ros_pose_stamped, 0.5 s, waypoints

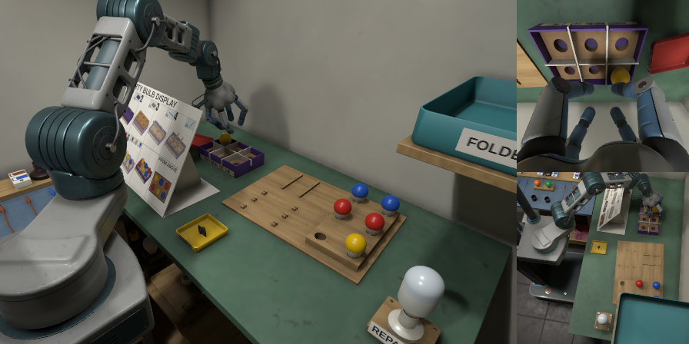R 696 333 132, 40 1 -92, 65 70 29, 47, tips 0 -34 157, 33 0 157, 0 33 157, -33 0 157. Base. Camera 39 -422 533, 63 59 -51, 70 -72 3
pose: {position: {x: 0.6963, y: 0.3325, z: 0.1324}, orientation: {x: 0.378, y: 0.903, z: 0.085, w: 0.186}}
gripper: {position: 0.0475}
thumb: {thumb_x: 0.0000, thumb_y: -0.0337, thumb_z: 0.1568}
index: {index_x: 0.0330, index_y: 0.0000, index_z: 0.1571}
middle: {middle_x: 0.0000, middle_y: 0.0327, middle_z: 0.1569}
ring: {ring_x: -0.0331, ring_y: 0.0000, ring_z: 0.1572}
base: {forward: 0.0000, left: 0.0000, turn_left: 0.000}

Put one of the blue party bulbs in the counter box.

pose: {position: {x: 0.7160, y: 0.1286, z: 0.1338}, orientation: {x: 0.406, y: 0.891, z: 0.076, w: 0.187}}
gripper: {position: 0.0483}
thumb: {thumb_x: 0.0000, thumb_y: -0.0334, thumb_z: 0.1566}
index: {index_x: 0.0323, index_y: 0.0000, index_z: 0.1570}
middle: {middle_x: 0.0000, middle_y: 0.0337, middle_z: 0.1569}
ring: {ring_x: -0.0327, ring_y: 0.0000, ring_z: 0.1572}
base: {forward: 0.0001, left: 0.0000, turn_left: -0.001}
